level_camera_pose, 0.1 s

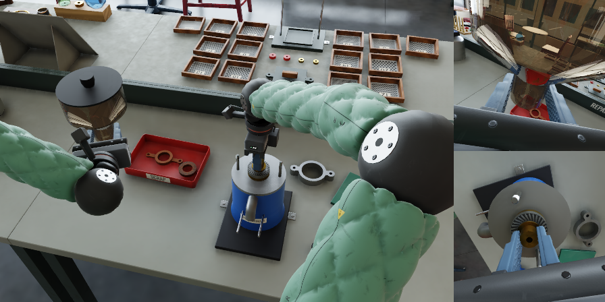R 53 802 730, 0 100 0, 29 0 96, 23. L -301 646 692, -19 16 97, 98 0 20, 47. Base. Camera 1016, -3 72 69, 100 4 0
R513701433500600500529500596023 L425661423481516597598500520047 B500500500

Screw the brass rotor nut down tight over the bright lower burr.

R513701433500600500549500587000 L425661423481516597598500520037
